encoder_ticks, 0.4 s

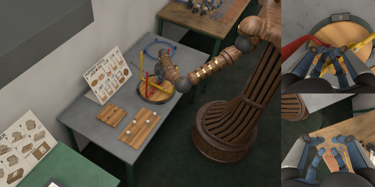R joints 83 87 -83 117 90 -98 98, 539 -487 388, 0 0 -100, 43 -90 0, 40, tips 0 -30 179, 30 0 179, 0 30 179, -29 0 178. L joints 60 63 -106 103 60 -82 44, 610 276 61, 0 0 -100, -100 9 0, 6, tips 0 13 179, 13 0 179, 0 -13 179, -13 0 179. Torso joints 378. Base. Camera -42 1617 1579, 35 -55 -75, -84 -54 1
2996,3035,1107,3383,3077,935,3168,40,0,-30,179,30,0,179,0,30,179,-29,0,178,2726,2767,842,3215,2732,1121,2547,6,0,13,179,13,0,179,0,-13,179,-13,0,179,378,0,0,2048

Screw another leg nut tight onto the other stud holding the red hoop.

2995,3035,1107,3383,3078,934,3168,40,0,-30,179,30,0,179,0,30,178,-29,0,178,2695,2844,778,3211,2787,1200,2050,0,0,10,178,8,0,176,1,-10,178,-9,1,178,377,0,0,2048
